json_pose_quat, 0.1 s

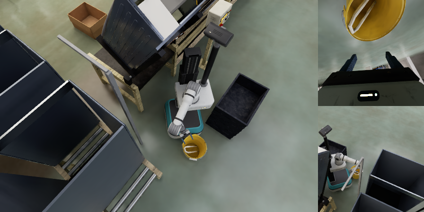R 392 -37 432, 63 38 -67, -32 92 22, 88. Camera 862 -359 2382, -43 2 -90, 11 99 -3
{"arm": {"position": [0.392, -0.037, 0.432], "rotation": [0.369, -0.107, 0.908, 0.167], "gripper": 0.088}}

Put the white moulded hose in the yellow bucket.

{"done": true}
